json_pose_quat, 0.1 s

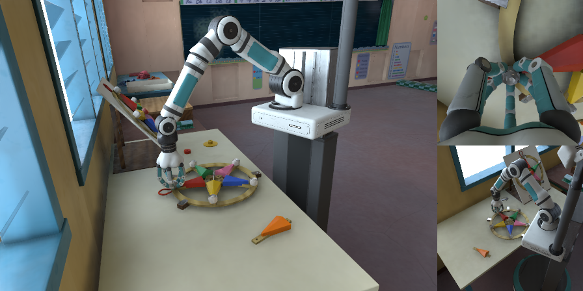R 577 -146 42, -1 0 -100, 7 100 0, 25, tips 0 -20 146, 21 -6 146, 13 17 146, -11 17 146, -18 -5 145. Base. Camera 1074 771 610, -58 -72 -37, -76 64 -5
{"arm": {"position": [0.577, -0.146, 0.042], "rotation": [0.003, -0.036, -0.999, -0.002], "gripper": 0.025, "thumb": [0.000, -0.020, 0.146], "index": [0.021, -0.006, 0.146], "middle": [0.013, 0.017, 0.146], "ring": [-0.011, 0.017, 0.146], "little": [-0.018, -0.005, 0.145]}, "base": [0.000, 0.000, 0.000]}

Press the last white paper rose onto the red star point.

{"arm": {"position": [0.577, -0.145, 0.039], "gripper": 0.011, "thumb": [0.000, -0.009, 0.140], "index": [0.004, 0.002, 0.136], "middle": [0.003, 0.005, 0.139], "ring": [0.002, 0.001, 0.135], "little": [-0.002, -0.002, 0.137]}}
